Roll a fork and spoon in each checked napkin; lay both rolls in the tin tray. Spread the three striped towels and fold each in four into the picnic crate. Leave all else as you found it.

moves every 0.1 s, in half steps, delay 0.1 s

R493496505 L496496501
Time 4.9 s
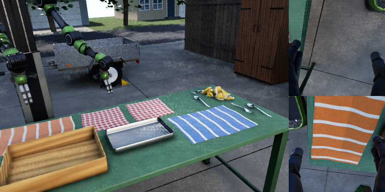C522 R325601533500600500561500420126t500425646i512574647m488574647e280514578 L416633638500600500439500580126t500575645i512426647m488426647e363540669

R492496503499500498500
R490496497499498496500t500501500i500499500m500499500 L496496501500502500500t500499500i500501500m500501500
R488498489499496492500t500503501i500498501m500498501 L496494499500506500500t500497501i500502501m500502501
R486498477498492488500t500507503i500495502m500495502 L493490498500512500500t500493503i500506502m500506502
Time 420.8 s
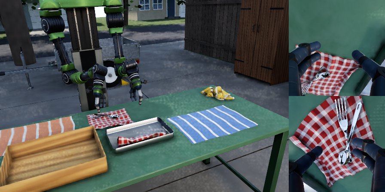C522 R421637565500600500515500599053t500466646i512535647m488536647e358603634 L479633578499600500552500414056t500536645i512463647m488463647e445605671

R526516527500524500500t500506500i500495500 L524494526499492498500t500495499i500505499m500504499
R523522524500522500500t500506500i500494500m500494500 L521494524500492500500t500497500i500504500m500503500
R521524522500520500500i500494500m500494500 L519496523500492500500t500491500i500512500m500512500
R516528520500518500500t500506500m500494500 L516498520500492500500t500496500i500511500m500511500
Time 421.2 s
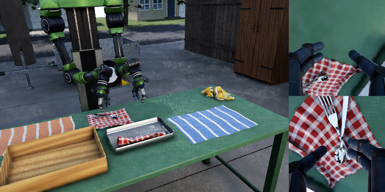C522 R426640569500600500529501596035t500474646i512526647m488526647e361602634 L483632582500600500556500417045t500530645i512469647m488468646e446605674

R512528515500514500500t500502499i500498499m500498499 L510498518502492499500t500495500i500505500m500506500
R508526510500510500500t500506499i500496499m500496499 L507496514502492499500t500495500i500504500m500505500
R505520507500508500500t500502500i500497500m500498500 Lt500497500m500501500
Rt500505499i500496499m500496499 L500498506500496500500t500493498i500506498m500506499
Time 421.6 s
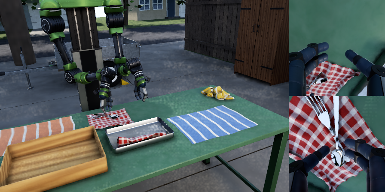C522 R428644571499600500537501593025t500479645i512522646m488521646e363602634 L485632585500600500559500420029t500524645i512477647m488477646e446605675

Rt500509497i500493498m500492498 Lt500498500i500502500m500501500
Rt500499500i500500501m500501500 Lt500494499i500505499m500505499
Ri500502501m500502501 Lt500502501i500498501m500499501
hold
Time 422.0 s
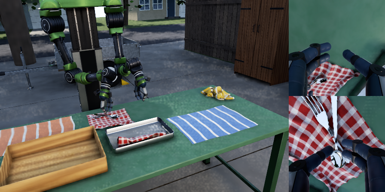C522 R428645571499600500538501592018t500483644i512518646m488517646e363602634 L485632585500600500560500420021t500519644i512482646m488481646e446605675

hold
Li500499500
hold
hold
L498498501
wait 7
R498506501
R497512499
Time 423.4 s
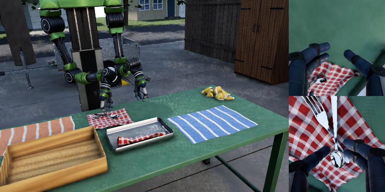C522 R428645571499600500538501593024t500479645i512520647m488519647e363602634 L485632585500600500560500420026t500522645i512479646m488479647e446605675

R497520497
R497522497
R497520497
R497518499
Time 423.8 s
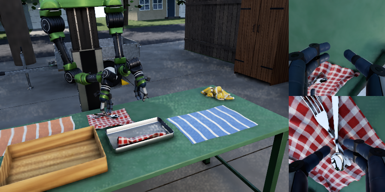C522 R428649571499600500538501593024t500479645i512520647m488519647e363602634 L485632585500600500560500420026t500522645i512479646m488479647e446605675

R498514501
R498512501
R498510501
R498510501
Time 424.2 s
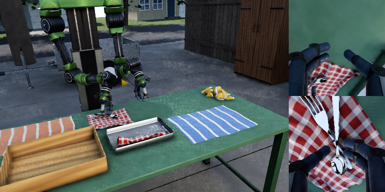C522 R428651570499600500538501593024t500479645i512520647m488519647e363602634 L485632585500600500560500420026t500522645i512479646m488479647e446605675

hold
hold
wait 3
Rt500504500i500495500m500495500
hold
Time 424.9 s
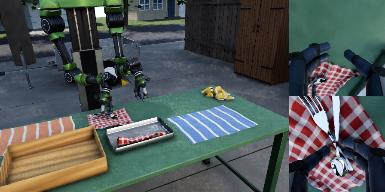C522 R428652570499600500538501593023t500479645i512520647m488519647e362602634 L485632585500600500560500420026t500522645i512479646m488479647e446605675

Rt500504500i500495500m500495500
Rt500504500i500495500m500495500
Rt500504500i500495500m500495500
Rt500504500i500495500m500495500
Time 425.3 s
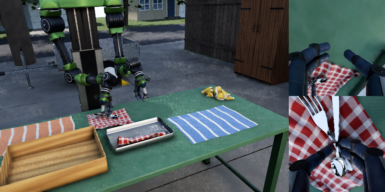C522 R428652570499600500538501593012t500485645i512514647m488513647e362602634 L485632585500600500560500420026t500522645i512479646m488479647e446605675

Rt500504500i500495500m500494500
Rt500504500i500495500m500494500
Rt500499500i500499500m500499500
Rt500504498i500496498m500496498
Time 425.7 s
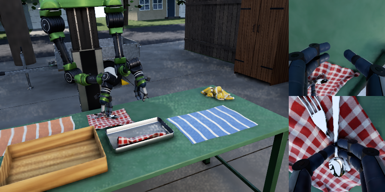C522 R428652570500600500538501593005t500488646i512510647m488509648e362602634 L485632585500600500560500420026t500522645i512479646m488479647e446605675

Rt500507497i500494497m500494497
Ri500494498
hold
hold
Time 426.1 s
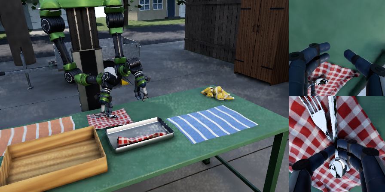C522 R428652570499600500538501593002t500489645i512509647m488508647e362602634 L485632585500600500560500420026t500522645i512479646m488479647e446605675

hold
hold
hold
hold
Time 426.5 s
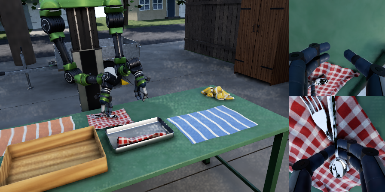C522 R428652570499600500538501593002t500489645i512509647m488508647e362602634 L485632585500600500560500420026t500522645i512479646m488479647e446605675

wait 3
R498496501
R498494501
R498492501
R499490503
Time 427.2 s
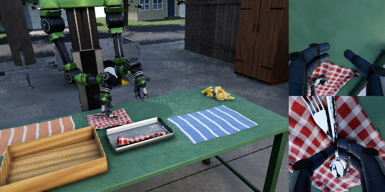C522 R428652570499600500538501593002t500489645i512509647m488508647e362602634 L485632585500600500560500420026t500522645i512479646m488479647e446605675

R499488503
R499486503
R498484501
R498480501
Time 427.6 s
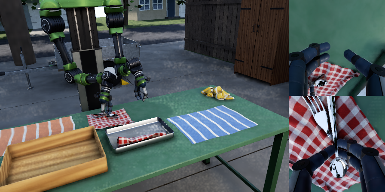C522 R428650570499600500538501592002t500489645i512509647m488508647e362602634 L485632585500600500560500420026t500522645i512479646m488479647e446605675

R498478501
R498480501
R498484501
R498488501
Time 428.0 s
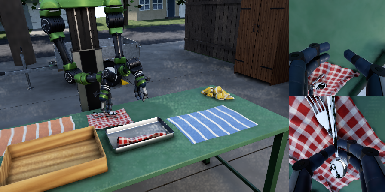C522 R428647570499600500538501593002t500489645i512509647m488508647e363602634 L485632585500600500560500420026t500522645i512479646m488479647e446605675

hold
hold
hold
R492498496500496500500 L491500499
R486496490500492500500 L484500497
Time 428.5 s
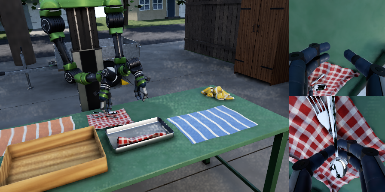C522 R428646570499600500538501593002t500489645i512509647m488508647e363602634 L485632585500600500560500420026t500522645i512479646m488479647e446605675

R470492481500484500500 L470502494499504498500
R458490470499476498500 L456502490499506498500
R449490465499472498500 L447504487500508500500
R449490463499472498500 L440506485500510500500
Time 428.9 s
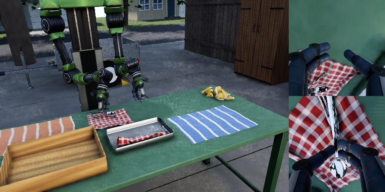C522 R423645567500600500529500596002t500489645i512509647m488508647e360603634 L480633584500600500559500419026t500522645i512479646m488479647e445605676

R449492463500474500500 L438508486500512500500
R449494465500476500500 L435510485500516500500
R452494466500476500500 L435512483500518500500
R453496468498478501500 L432514482500520500500
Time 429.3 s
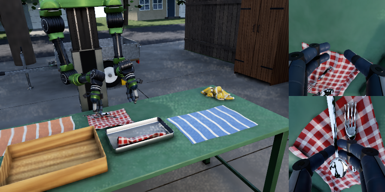C522 R415644560500600500514500599002t500489645i512509647m488508647e355604635 L470634581500600500553500415026t500522645i512479646m488479647e443606676

R455496467498478501500 L429516480498522501500
R453496468498478501500 L428516481499522503500
R453498470500480500500 L428516483499522503500
R455498469500480500500 L428516483501522502500
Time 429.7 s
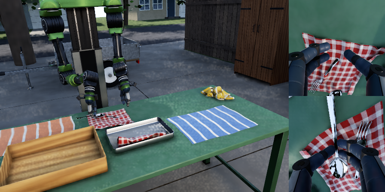C522 R407644555500600500501500600002t500489645i512509647m488508647e351605635 L459637577500600500542500409026t500522645i512479646m488479647e441606676

R457498468500482500500 L430516482500522500500
R458500470500482500500 L432518482500522500500
R458502472499484498500 L433518483500522500500
R458502472499484498500 L431518484498522501500
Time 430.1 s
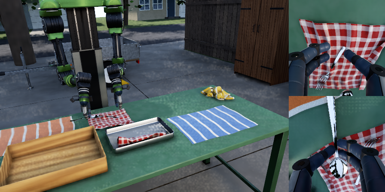C522 R400644550500600500491500600002t500489645i512509647m488508647e349605635 L447640574500600501530500405026t500522645i512479646m488479647e440605675

R458502472498484501500 L431518484498522501500
R461502473498484501500 L433518485498520501500
R467504480498488501500 L447516487500516500500
R478502485500492500500 L461512492500512500500
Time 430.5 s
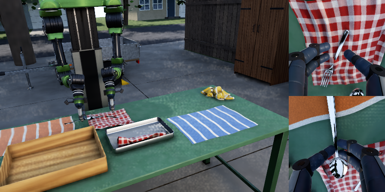C522 R394644545500600500482500598002t500489645i512509647m488508647e347605635 L436643571500600500518500402026t500522645i512479646m488479647e438605674

L478506497
R495498498 L489502500
hold
hold
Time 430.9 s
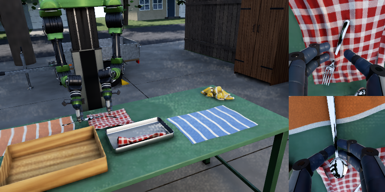C522 R391645543500600500479500598002t500489645i512509647m488508647e346605634 L432645571500600500514500401026t500522645i512479646m488479647e437605673

hold
hold
hold
L503498501
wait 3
L497500499503500501500m500501500
L492502494505500502500t500497499i500503499m500504499
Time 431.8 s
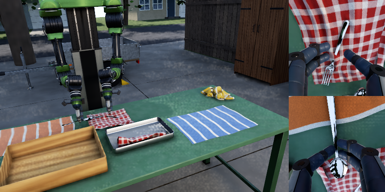C522 R391645543500600500479500598002t500489645i512509647m488508647e346605634 L433645570500600500514500401026t500522645i512479646m488479647e437605673

L484504484510500503500t500497500i500503500m500504500
L478506474513500502500t500498499i500502499m500503499
L475508471515500501500t500494498i500505499m500505498
L475510471516500503500t500497501i500504501m500504500
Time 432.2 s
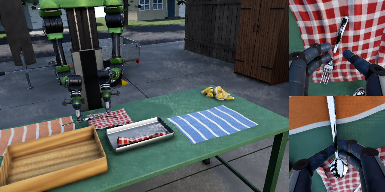C522 R391645543500600500479500598002t500489645i512509647m488508647e346605634 L431646568499600505514505401020t500520645i512482646m488482647e437604668

L476510474513500502500
L480510479511500502500t500499501i500503501m500502501
L486510486509500501500t500498499i500502499
L490510491t500493497i500506498m500505498
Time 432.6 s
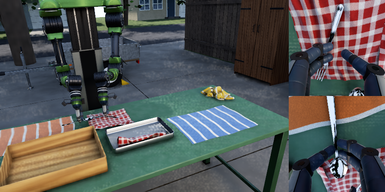C522 R391645543500600500479500598002t500489645i512509647m488508647e346605634 L427647564498599513514513402014t500516645i512485647m488486646e435601659

L496512495503500501500t500498500i500502500m500501500
L497514499t500495499i500505499m500504499
L501516502t500492497i500507498m500507498
L501516502t500502502i500498501m500498501
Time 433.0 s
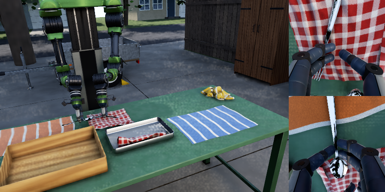C522 R391645543500600500479500598002t500489645i512509647m488508647e346605635 L425650562498599516514516402006t500512644i512489646m488489646e435600656

L501516502t500505502
L501516502
L501514502
L499510503
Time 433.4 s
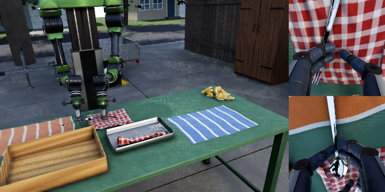C522 R391645543500600500479500598002t500489645i512509647m488508647e346605635 L425652562497599516514516402008t500513645i512488647m488488646e435600656

L499506503i500499500
Lt500501501
hold
hold
Lt500503502
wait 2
Lt500506502i500499500m500498500
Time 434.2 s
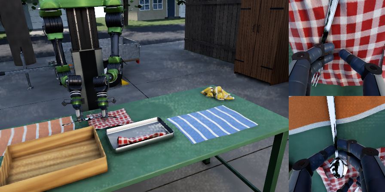C522 R391645543500600500479500598002t500489645i512509647m488508647e346605634 L425653562498599515514515402008t500512645i512487647m488487647e435600656

hold
Lt500508502i500497500m500497500
L500506506500500500500t500509502
L501506508497500499500t500511502i500497500m500497500
L499506509t500511502
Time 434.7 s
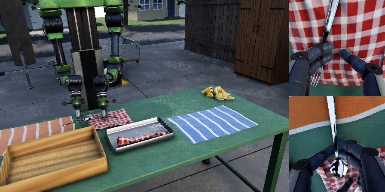C522 R391645543500600500479500598002t500489645i512509647m488508647e346605634 L425653562498599515514515402012t500514645i512485647m488485647e435600657

L499506509496500499500t500513502i500497500m500497500
L499506509t500512502
Lt500513501i500496500m500497500
L501506508497502499500t500512501
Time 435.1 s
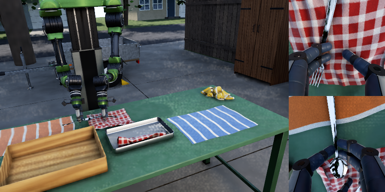C522 R391645543500600500479500598002t500489645i512509647m488508647e346605634 L425653563498599512515513402021t500520645i512482647m488482647e435601659

L501506508t500512501i500497500m500497500
L499506509
L499506509500500500500t500510502i500496500m500495500
Li500495500m500494500
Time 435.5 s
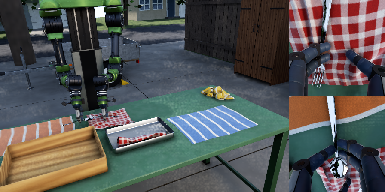C522 R391645543500600500479500598002t500489645i512509647m488508647e346605634 L425653564498599511514511402029t500526645i512480646m488481646e435602661

L499506509498500501500t500510502i500493501m500492501
Lt500509502i500493501m500492501
L499506509m500493501
L499508509499500498500t500507501i500494500m500492501
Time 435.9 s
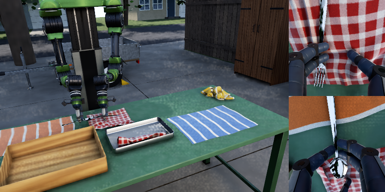C522 R391645543500600500479500598002t500489645i512509647m488508647e346605634 L425653564498600509514509401034t500528645i512477646m488478646e435602662

L499508509
Lt500504500i500497500m500496501
Lt500495499i500503500m500501500
Lt500489497i500507499m500506499
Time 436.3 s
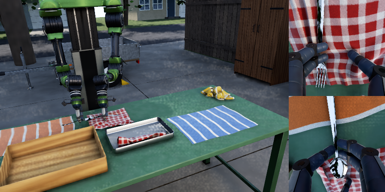C522 R391645543500600500479500598002t500489645i512509647m488508647e346605634 L425653565499600508514508401036t500529645i512475646m488477645e435602663

Lt500485496i500510498m500509498
Lt500489497
Lt500496500i500504500m500504500
Lt500501502
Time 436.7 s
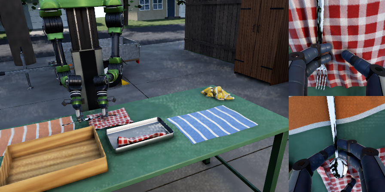C522 R391645543500600500479500598002t500489645i512509647m488508647e346605634 L425654565499600509514509401015t500516642i512484644m488484644e435602663

Lt500503502m500499501
Lt500503502i500499501m500499501
Lm500499501
Lt500504502i500499501m500499501
hold
L500500500i500499501m500499501
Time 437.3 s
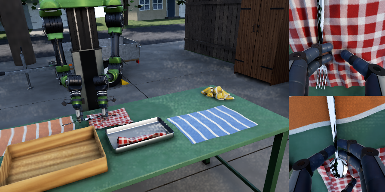C522 R391645543500600500479500598002t500489645i512509647m488508647e346605634 L425654565499600509514509401016t500516644i512484646m488483646e435602663

Lt500504502i500498501m500498501
L501500496t500505502i500497501m500497501
L502500493t500502501i500499500m500500501
L502498493t500502501m500501500
L501496496t500501501i500502500
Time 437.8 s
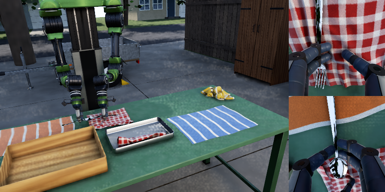C522 R391645543500600500479500598002t500489645i512509647m488508647e346605634 L425653564499600509514509401019t500518644i512482647m488481647e435602663

L499494498t500498500i500503499m500503499
L500492500t500493498i500506498m500507498
L503486503498500501500t500491497i500507498m500508498
L505480509496498501500t500503501i500498501m500497501
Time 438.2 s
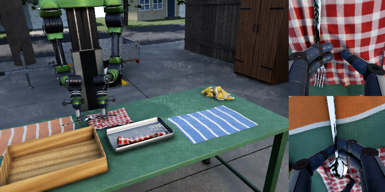C522 R391645543500600500479500598002t500489645i512509647m488508647e346605634 L425653564499600509514509401011t500514644i512486645m488486646e435602662

L509476514492498501500t500507502
L513472519489496500500t500507502m500495501
L516474520491496499500t500504501i500497501m500497500
L516478520493496498500i500498500m500498500
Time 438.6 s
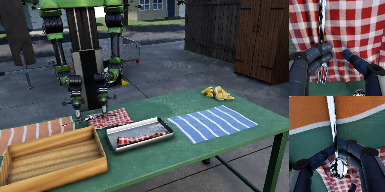C522 R391645543500600500479500598002t500489645i512509647m488508647e346605634 L427649565499600504515505401018t500518645i512483646m488483647e436603665

L516484520495496498500i500498500
L516488520495496498500t500501500i500498500m500498500
L516490522496494499500t500501500
L514490523497494499500m500499500
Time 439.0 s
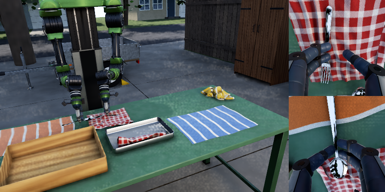C522 R391645543500600500479500598002t500489645i512509647m488508647e346605634 L429646568500600501518501402022t500520646i512481647m488481647e436604669

L514494521497494499500
L510496518
hold
hold
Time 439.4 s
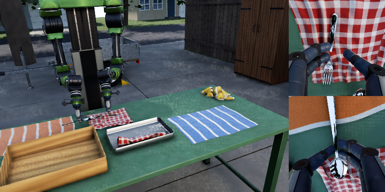C522 R391645543500600500479500598002t500489645i512509647m488508647e346605634 L431645571500600500521500402023t500520646i512481647m488480647e437605673

L501498504
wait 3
R506498504500498500500 L506498504500498500500t500501500i500499500m500499500
R513498508 L513494506500496500500t500504500i500496500m500497500
R527498516500496500500 L530490513500494500500
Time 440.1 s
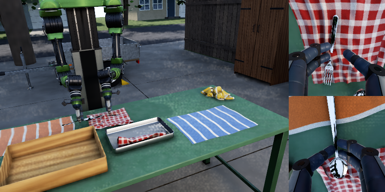C522 R392645543500600500479500598002t500489645i512509647m488508647e346605634 L432645572500600500521500402023t500521646i512480647m488480647e437605674

R540496524500496500500 L543486519500490500500t500503500m500497500
R554496532500494500500 L557484522500488500500t500504500i500496500m500496500
R561496536 L562484525500486500500m500496500
R566498536500494500500 L564488526500486500500t500505500i500495500m500495500
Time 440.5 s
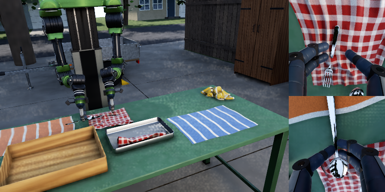C522 R397645546500600500477500597002t500489645i512509647m488508647e347605635 L438644574500600500526500403031t500525646i512476647m488477647e438606676

R566498538499494498500 L565492528500484500500
R569498539499492498500 L565494528500484500500t500505500i500495500m500495500
R570498543 L568496529500482500500t500503500
R571500545500494500500 L568498531502480499500t500505500i500495500m500495500
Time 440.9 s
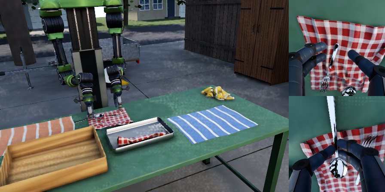C522 R408645552500600500473500596002t500489645i512509647m488508647e350605635 L449642578499600500534500406042t500530646i512471647m488471647e440606679

R571502545500492500500 L568500531501480497500t500503500
R569504546502492499500 L565500528499482498500t500505500i500495500m500495500
R566504543502494499500 L558502526499484498500
R558504539 L548500521500486500500t500504500i500495500m500495500
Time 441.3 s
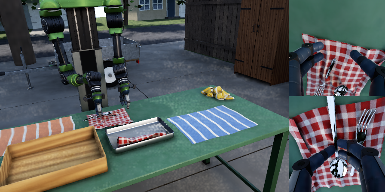C522 R420645559500600500469500595002t500489645i512509647m488508647e353604635 L460642583500600500544500410051t500535646i512467647m488467647e441606682

R551506535499496498500 L536500517500490500500t500503500
R542508530 L523500511500494500500t500503500i500496500m500496500
R535510526 L513502508t500504500i500497500m500497500
R529512522 L508502504t500503500
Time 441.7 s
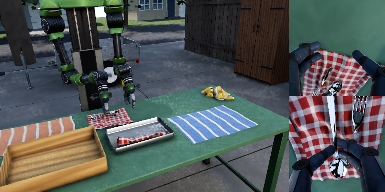C522 R429646565500600500467500594002t500489645i512509647m488508647e356604635 L467642586499600500550500413060t500539646i512462647m488462647e441607683

R526514519 Li500498500m500498500
R520516514 L503500503t500501500
R514514510
R507514508
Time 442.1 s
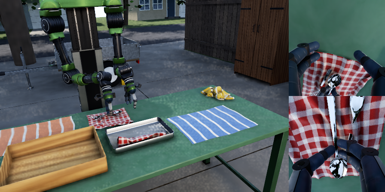C522 R434649568500600500467500594002t500489645i512509647m488508647e358603635 L468643586500600500550500413065t500541646i512460647m488460647e441607684

R501512504
R499510503
R498510501
R498508501
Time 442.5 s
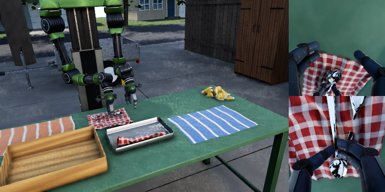C522 R435651569501600500467500594002t500489645i512509647m488508647e359603635 L468643586500600500550500413065t500542646i512459647m488460647e441607684

R498506501
R498504501
hold
hold
